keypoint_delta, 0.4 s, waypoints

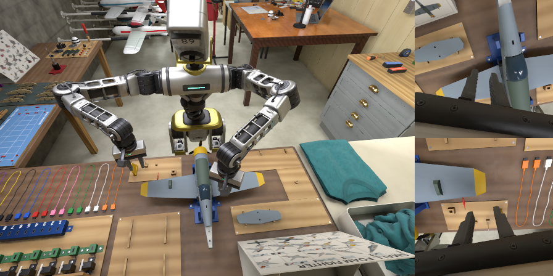R -289 674 482, 0 100 0, -96 0 -28, 36. L 66 681 380, 0 100 1, -92 0 40, 22. Base. Camera 851, 0 72 69, 100 0 0

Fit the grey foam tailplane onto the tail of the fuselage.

R500500500 L544501486504500513497500486
